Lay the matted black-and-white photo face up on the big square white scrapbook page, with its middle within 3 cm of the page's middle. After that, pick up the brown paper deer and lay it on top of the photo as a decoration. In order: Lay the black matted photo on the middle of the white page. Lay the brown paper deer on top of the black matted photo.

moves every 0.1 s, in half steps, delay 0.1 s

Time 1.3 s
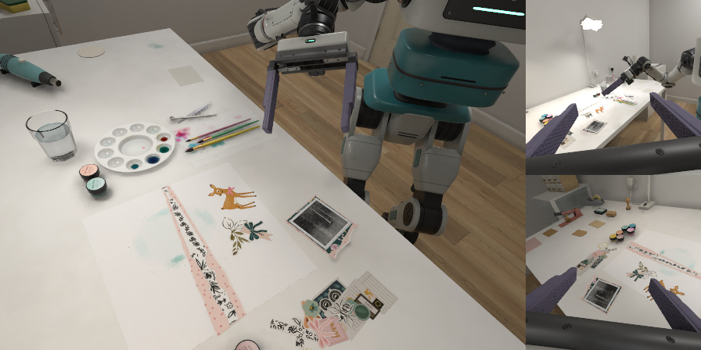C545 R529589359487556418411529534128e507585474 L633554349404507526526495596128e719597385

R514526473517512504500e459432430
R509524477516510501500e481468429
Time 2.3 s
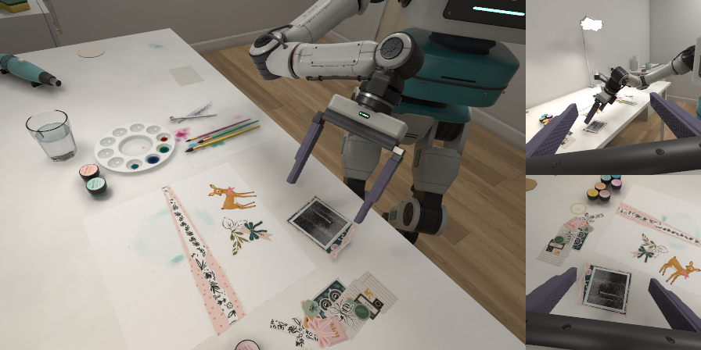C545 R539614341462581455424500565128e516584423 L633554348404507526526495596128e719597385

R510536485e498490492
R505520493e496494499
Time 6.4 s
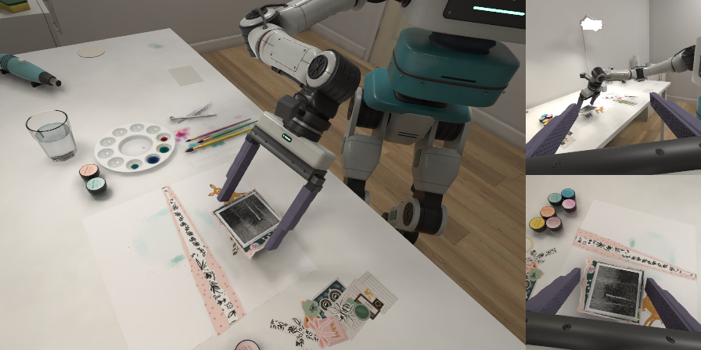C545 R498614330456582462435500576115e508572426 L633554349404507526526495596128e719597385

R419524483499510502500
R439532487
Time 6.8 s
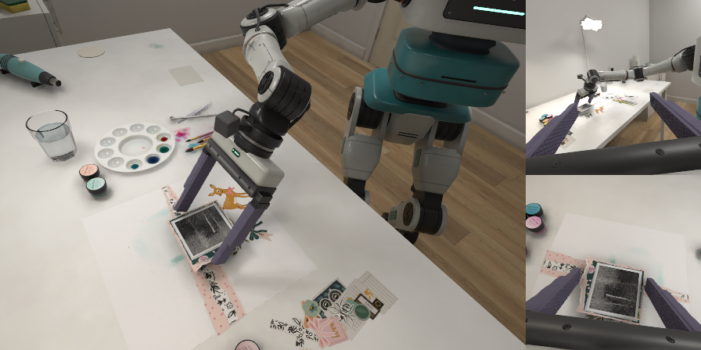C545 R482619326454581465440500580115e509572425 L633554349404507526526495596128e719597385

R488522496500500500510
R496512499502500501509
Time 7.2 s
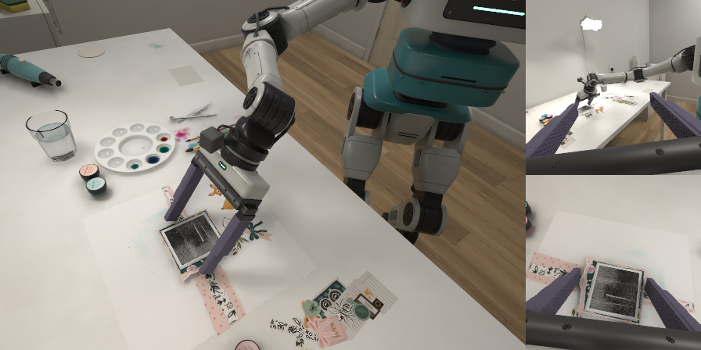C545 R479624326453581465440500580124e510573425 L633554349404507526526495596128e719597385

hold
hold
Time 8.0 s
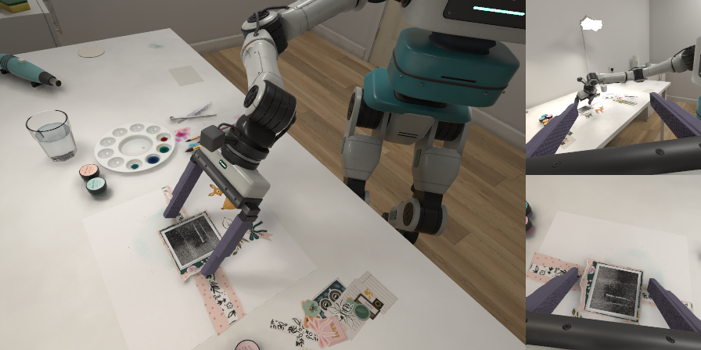C545 R480621326453581465440500580124e509572425 L633554349404507526526495596128e719597385

R518464534500514500460
R529470549500520500460
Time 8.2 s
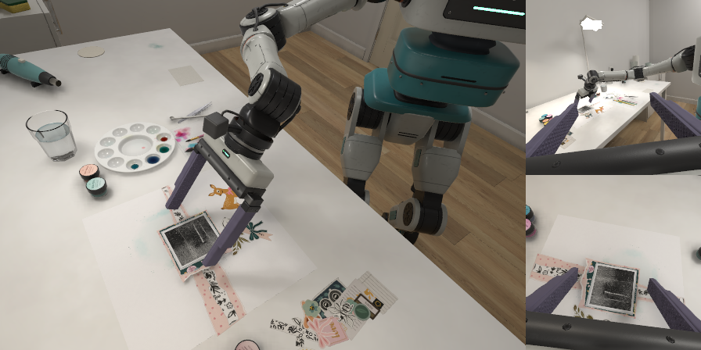C545 R482617330452581467444500583105e508571426 L633554349404507526526495596128e719597385

R536480564500522500463
R540494572500524500500
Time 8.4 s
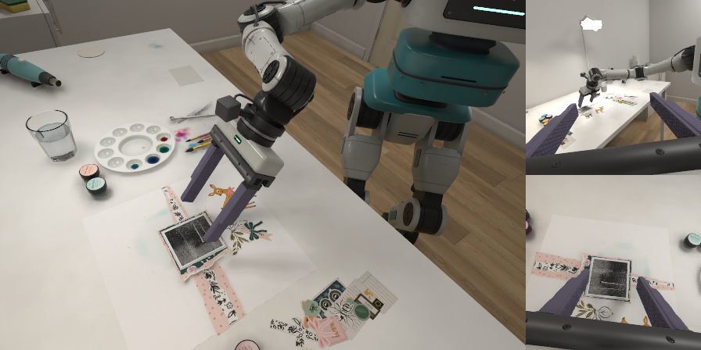C545 R486614337449581471451500587084e507571430 L633554349404507526526495596128e719597385

R541508575500524500500
R538518565502522501500
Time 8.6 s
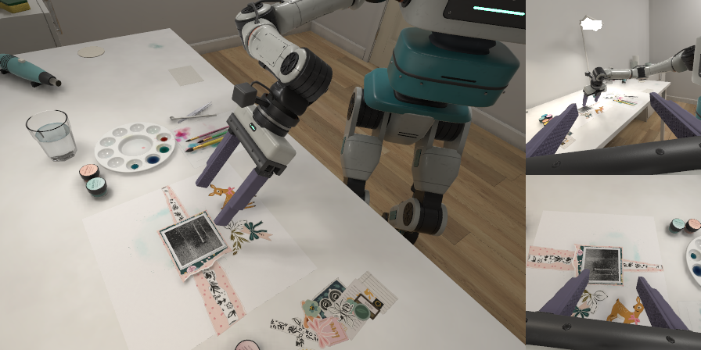C545 R490614345446580475459501591069e505572433 L633554349404507526526495596128e719597385

R530524552503520499500
R521526536501514498500
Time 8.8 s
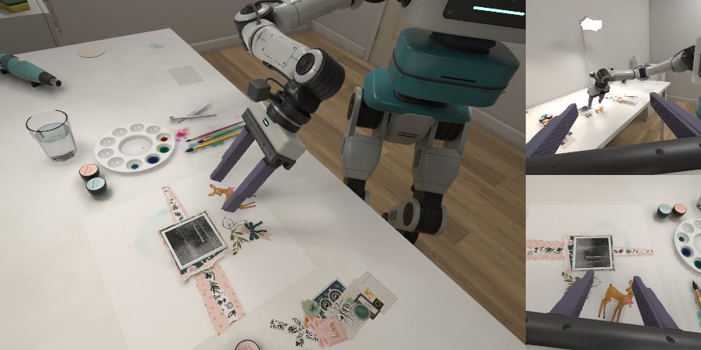C545 R494617351444580480466500594068e505573434 L633554349404507526526495596128e719597385

R515522525
R507514515
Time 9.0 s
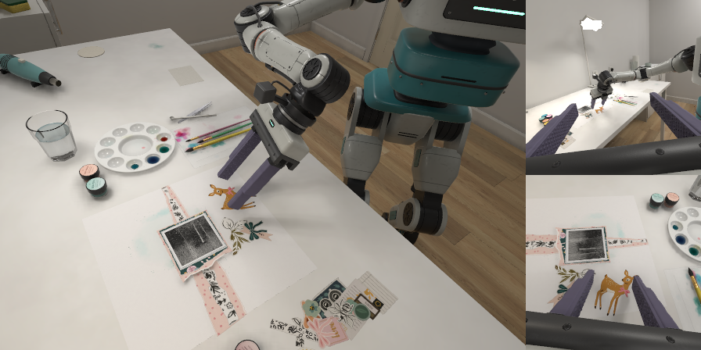C545 R495619354444581481468501595068e505574436 L633554349404507526526495596128e719597385

R502506504503502499500
hold
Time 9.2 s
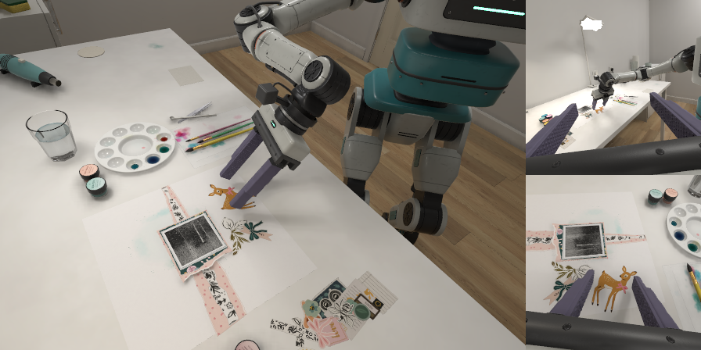C545 R496620354444581482469500595068e505574436 L633554349404507526526495596128e719597385

R500500500500500500500
hold
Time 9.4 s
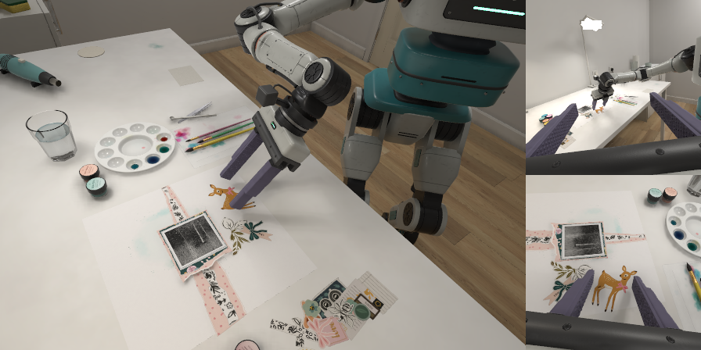C545 R496620354444581482469500595068e505574436 L633554348404507526526495596128e719597385

hold
R497506498
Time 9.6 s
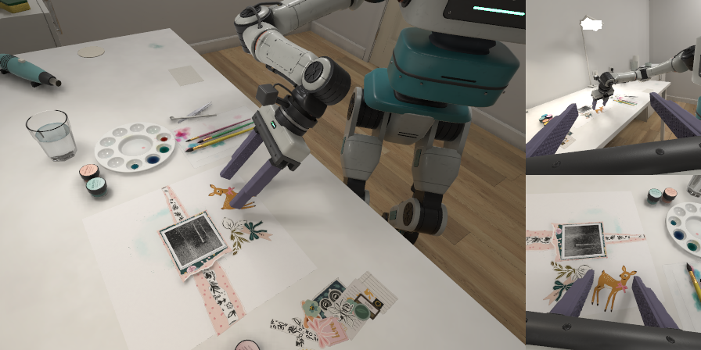C545 R496620354444581482469500595068e505574436 L633554349404507526526495596128e719597385

R492512497
R494516498
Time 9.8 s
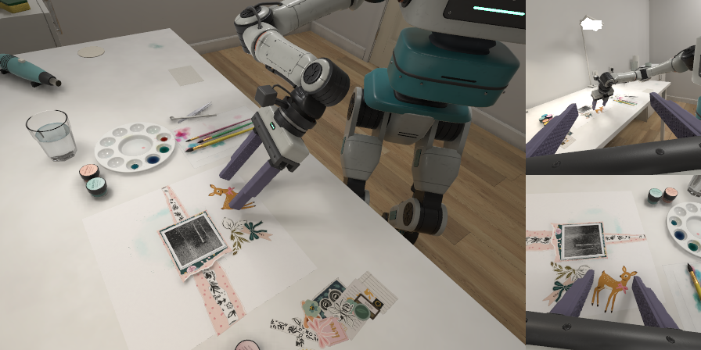C545 R495621354444581482469500595068e505575436 L633554349404507526526495596128e719597385

R497516501
R500514500
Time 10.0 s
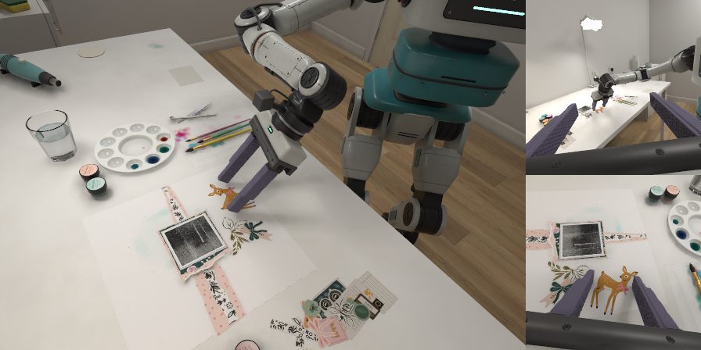C545 R495623354444581482469500595068e505575436 L633554349404507526526495596128e719597385

R500510500
hold
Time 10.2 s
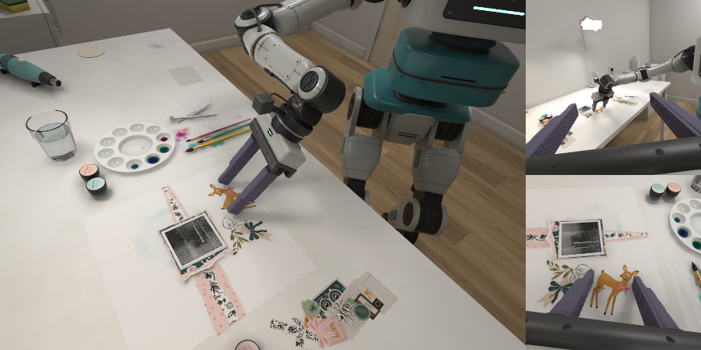C545 R494624354444581482469500595068e506575436 L633554349404507526526495596128e719597385

hold
R500504500500500500490
hold
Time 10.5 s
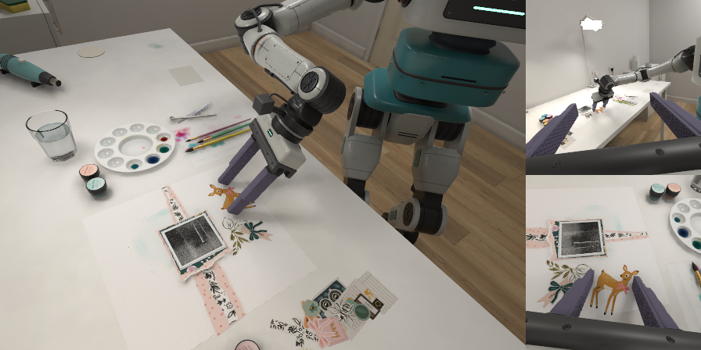C545 R494624354444580481469500595068e506575436 L633554349404507526526495596128e719597385

hold
R500504500501500498497
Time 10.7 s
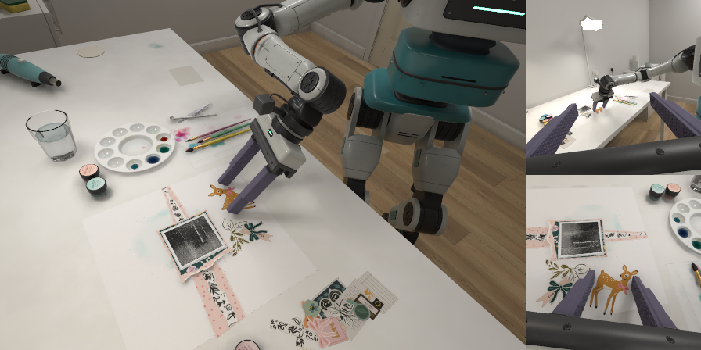C545 R494624354443580481469500595058e506575436 L633554349404507526526495596128e719597385

hold
hold
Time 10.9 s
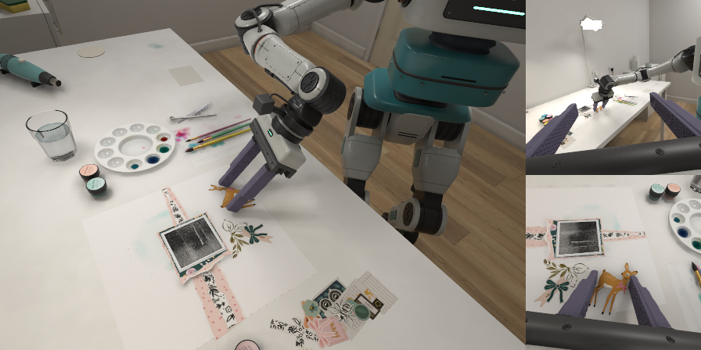C545 R494624354444581482469500595056e506575436 L633554349404507526526495596128e719597385

hold
R500498500
R500492500
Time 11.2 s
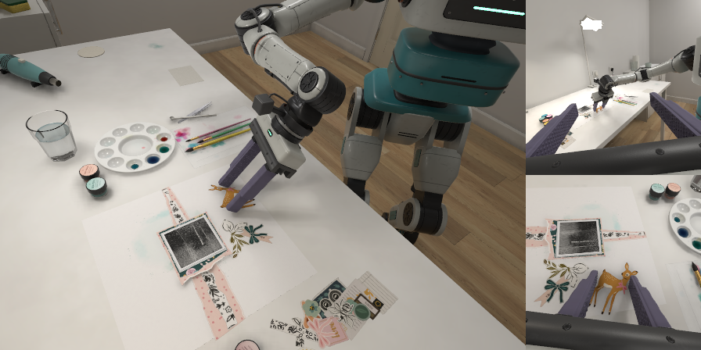C545 R495624354444581482469500595055e506575436 L633554349404507526526495596128e719597385

R500480500
R500472500
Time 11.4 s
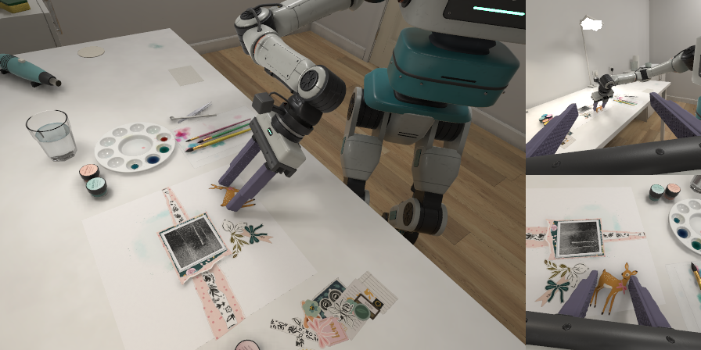C545 R494622354444581482469500595055e505575436 L633554349404507526526495596128e719597385

R500468500
R500468500
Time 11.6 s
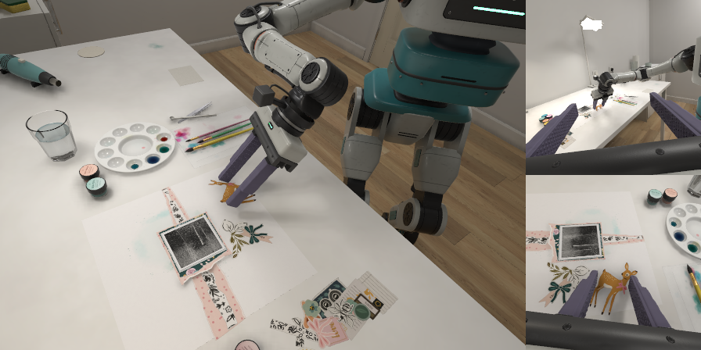C545 R494618354444581482469500595055e505574436 L633554349404507526526495596128e719597385

R500480500
hold
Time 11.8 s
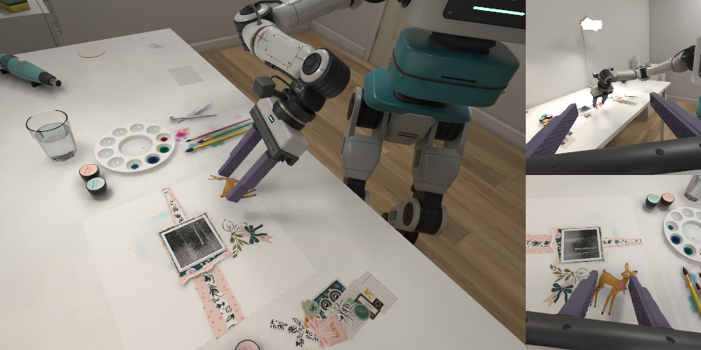C545 R494616354444581482469500595055e505573435 L633554349404507526526495596128e719597385

R500500500
hold
R499498497500498500500
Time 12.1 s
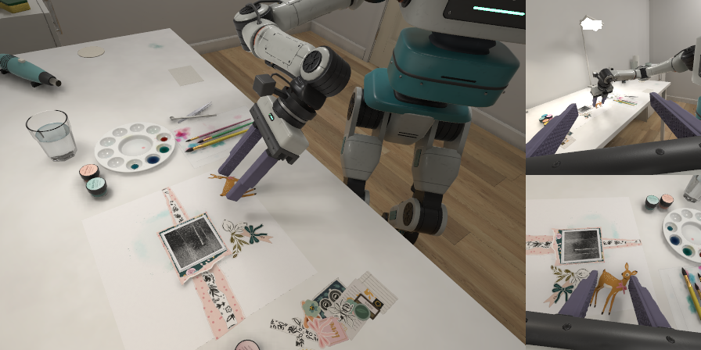C545 R494616354444581482469500595055e505573435 L633554349404507526526495596128e719597385

R495494487500494500500
R487488474500492500500
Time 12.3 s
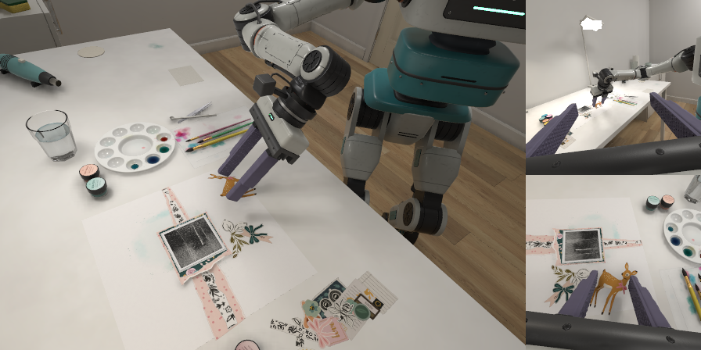C545 R494615353444581481467500594055e505573435 L633554349404507526526495596128e719597385

R481486457500486500500
R474486446500482500500
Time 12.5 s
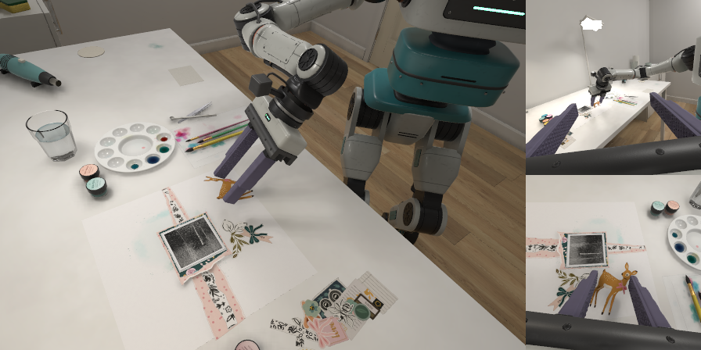C545 R492614348445581478463500593055e505572433 L633554349404507526526495596128e719597385

R469494432500480500500
R466502423497476501500
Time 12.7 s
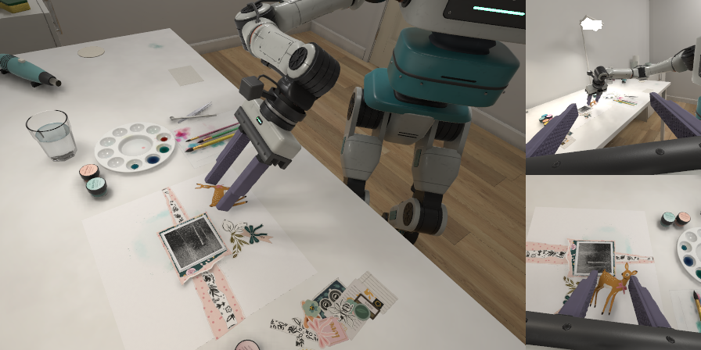C545 R488613341447581475456499590055e507571430 L633554349404507526526495596128e719597385

R465516427497476501500
R470528438499478502500
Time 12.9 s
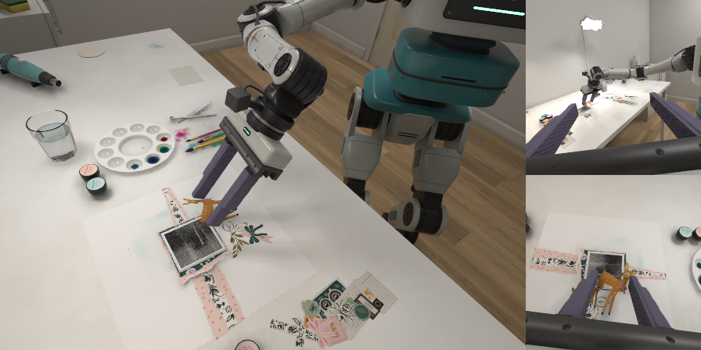C545 R484614333450581470448500585055e508571427 L633554349404507526526495596128e719597385

R480536455499484502500
R486538471499490502500
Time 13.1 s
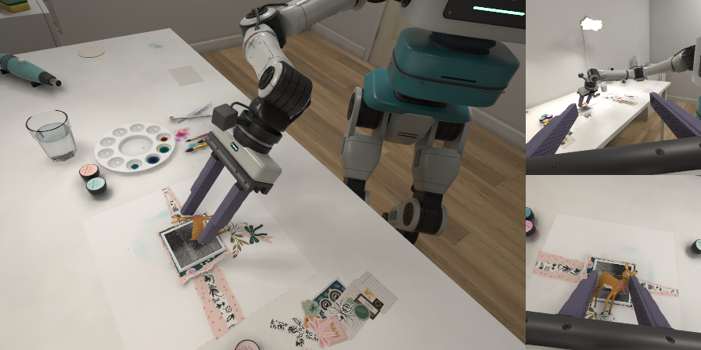C545 R482618327452581467442499582055e510572425 L633554348404507526526495596128e719597385

R493532485
R497524493498498499513
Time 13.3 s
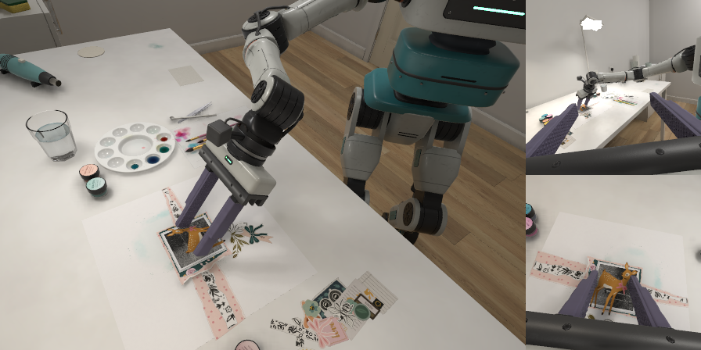C545 R481622326452581466441499581055e510573424 L633554348404507526526495596128e719597385

R499512497498500499500
hold
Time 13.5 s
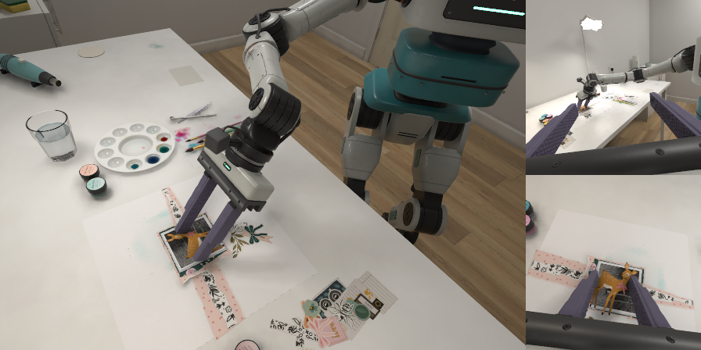C545 R481623325453581465441500581055e511574424 L633554349404507526526495596128e719597385

hold
hold
